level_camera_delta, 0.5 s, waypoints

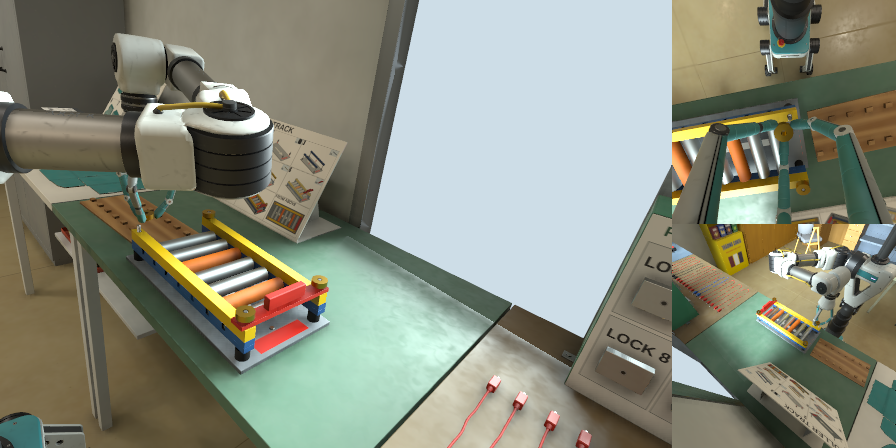R -340 339 720, 1 100 0, -12 1 99, 24, tips 0 -17 199, 15 9 200, -17 10 199. Base. Camera 453, 6 38 92, 99 -16 0

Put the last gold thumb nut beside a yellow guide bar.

R484507501501490501485t500506499i490496497m511494497 B500500500
